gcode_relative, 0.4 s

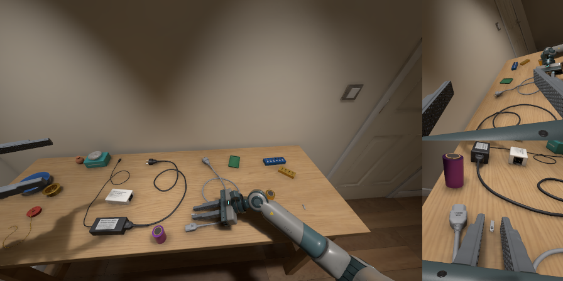R 477 19 816, 11 91 -40, 99 -12 0, 26. L 496 426 1144, 37 -93 -7, -90 -34 -25, 128. Base. Camera 139 -7 1453, 79 -8 -61, -10 -99 0

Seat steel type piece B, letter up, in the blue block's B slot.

T1 G91 G1 X-0.2 Y-0.1 Z-0.4 A0.3 B0.0 C0.0 S0.0
